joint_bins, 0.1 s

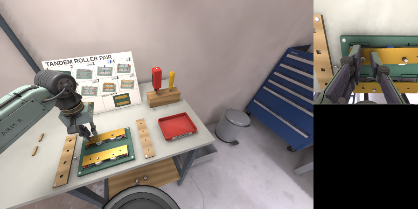R joints -85 100 73 122 -108 -99 -39, 583 150 66, 0 -1 -100, 0 -100 1, 17. Torso joints 601. Base. Head -18 43. Camera 235 -25 487, 70 -23 -68, -31 -95 0

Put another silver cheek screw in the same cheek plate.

137 130 128 127 127 129 117 36 128 128 128 128 128 128
